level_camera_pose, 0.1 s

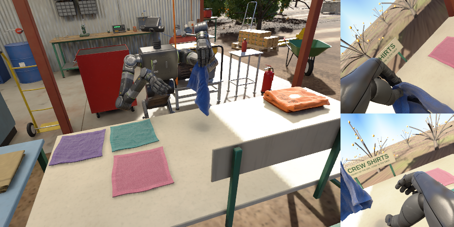R -45 474 1187, 83 45 -34, -26 -24 -94, 62, tips 15 8 124, 21 86 125, 4 85 125, -13 86 122, -28 88 109. L 145 313 1104, -1 97 -25, 4 25 97, 0, tips 12 -35 124, 21 -50 125, 4 -52 126, -13 -47 122, -28 -49 109. Base. Camera 1516, -3 48 88, 100 6 0
R489619547583545466474476406062t500500500i500500500m500500500r500500500l500500500 L536578526499597475504525597000t500500500i500500500m500500500r500500500l500500500 B500500500

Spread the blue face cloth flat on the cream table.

R489619547584542465473477407062i500499500 L536578526499597476503524597000t509455474i497525487m501515492r500499500
